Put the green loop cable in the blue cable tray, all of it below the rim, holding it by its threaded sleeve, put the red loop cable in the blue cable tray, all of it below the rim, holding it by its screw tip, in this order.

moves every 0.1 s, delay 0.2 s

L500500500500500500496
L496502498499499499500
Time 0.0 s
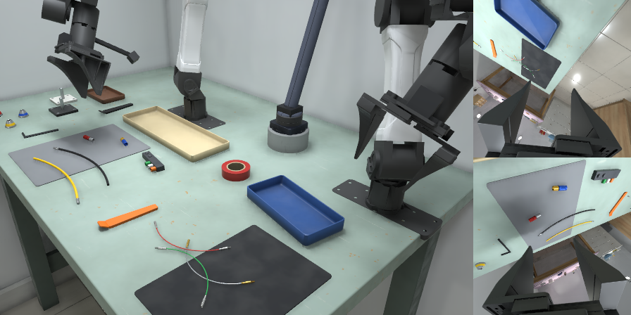C528 R413583484488583445574471440075 L550572372451587489575535443075

L490506495496497498489
L478512489493493497500
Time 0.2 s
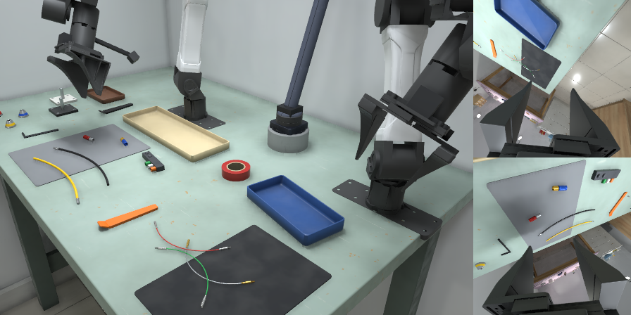C528 R413583484488583445574471440075 L550572372451587489574535443071

L464518483489489496489
L451524476487484495500
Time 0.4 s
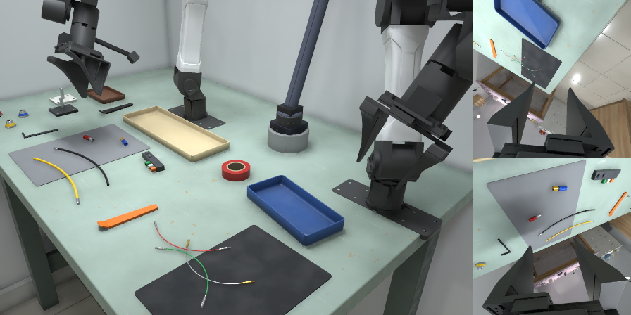C528 R413583484488583445574471440075 L547573372452587488574533442060

L440528468486479494488
L434529462484475495500
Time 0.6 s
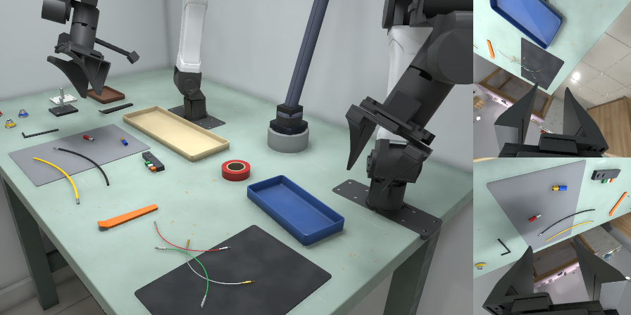C528 R413583484488583445574471440075 L541576372454588485575529441049

L431529458481472496493
L429525454479471498500
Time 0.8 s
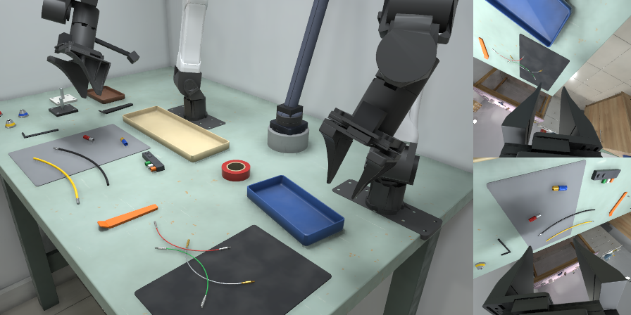C528 R413583484488583445574471440075 L532581371458589479578523442037

L427517452476471501500
L425512452475471502500
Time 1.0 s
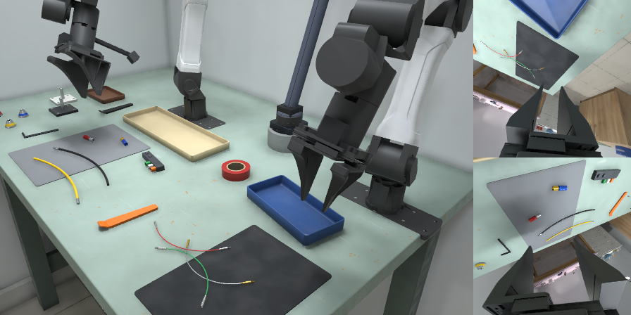C528 R413583484488583445574471440075 L522585367464588470583517448030

L424509454475472502500
L423507455475474503500
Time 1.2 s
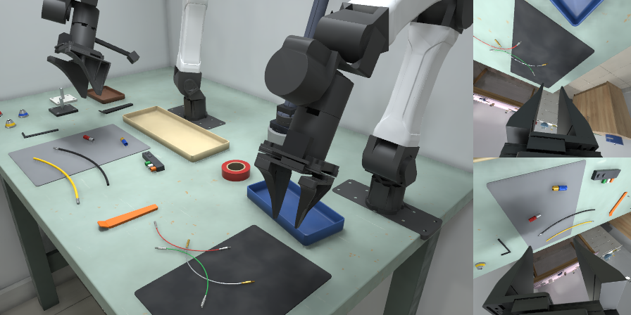C528 R413583484488583445574471440075 L513590363470586460588510455030

L428510457477476504500
L443514464480480504500
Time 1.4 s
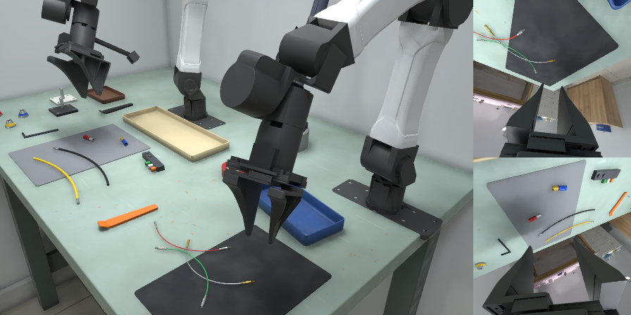C528 R413583484488583445574471440075 L502593359475583449592504462030

L460516471485483503500
L478516481489488502500
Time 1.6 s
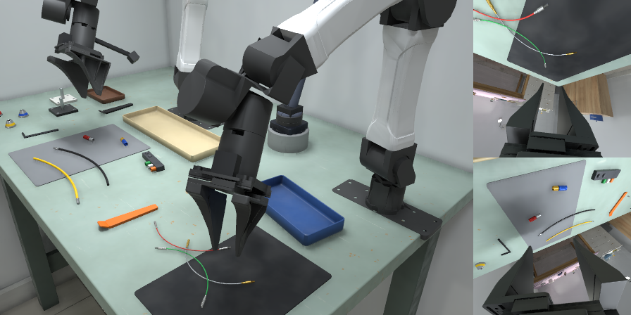C528 R413583484488583445574471440075 L492596354480578441595502470030

L493515488493492500500
L499512493
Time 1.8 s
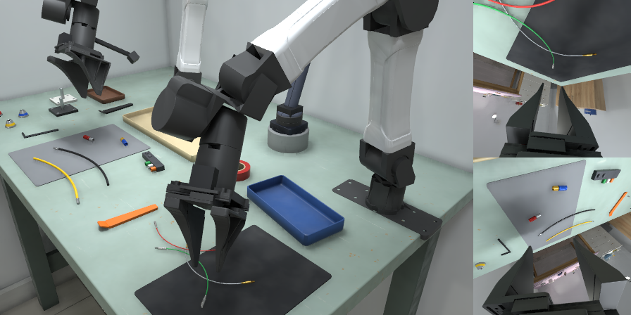C528 R413583484488583445574471440075 L489600352484575436597500475030

L500509496497497500500
L501510499
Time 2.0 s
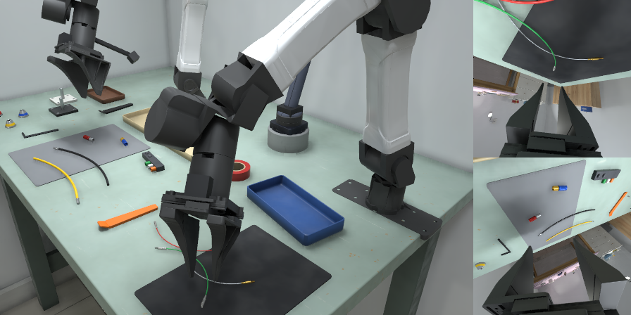C528 R413583484488583445574471440075 L488600350485573434598499478030

L502510500
hold
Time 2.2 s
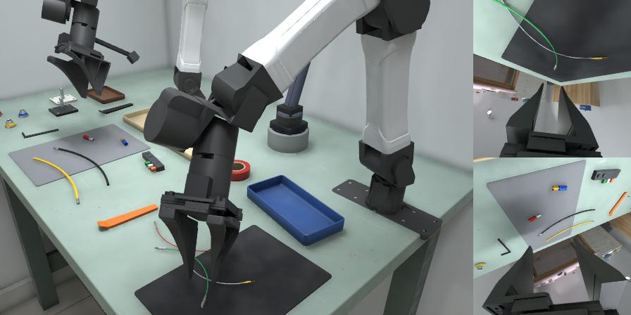C528 R413583484488583445574471440075 L488601350485573433598500478030

hold
L502512499500500499500
L502517498501501498500
L502524497502501498500
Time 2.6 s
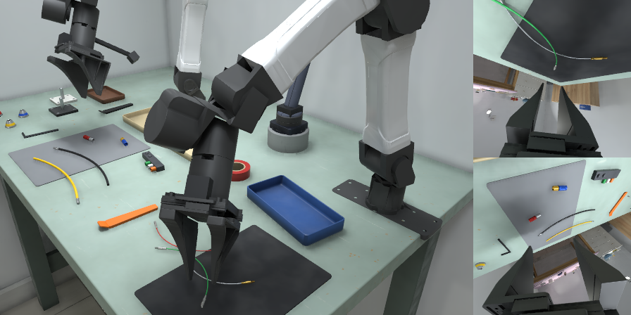C528 R413583484488583445574471440075 L488601350485572433598500479030

L501530496
L501532497
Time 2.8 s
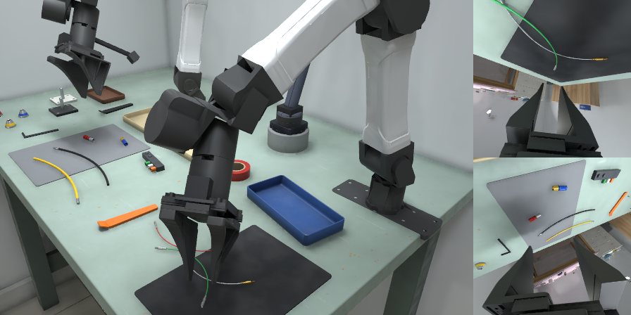C528 R413583484488583445574471440075 L488602349485572433598500479030

L502530497
L501524498
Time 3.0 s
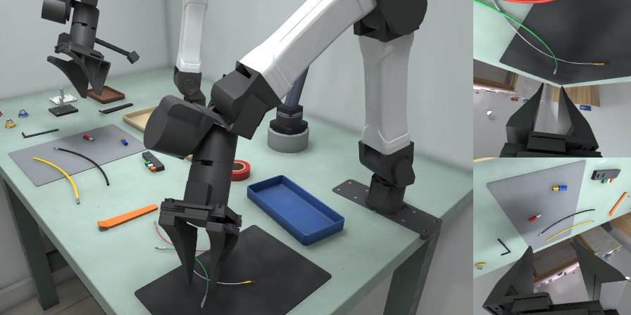C528 R413583484488583445574471440075 L488605349486573433598499479030

L500519499501501500494
L504518503502501498500
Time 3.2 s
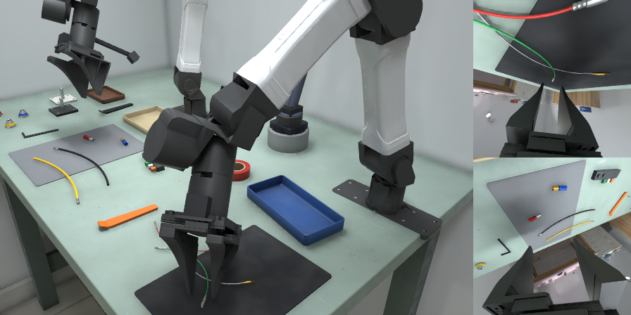C528 R413583484488583445574471440075 L489609349487574434598498479030

L511523507504500494500
L514523508
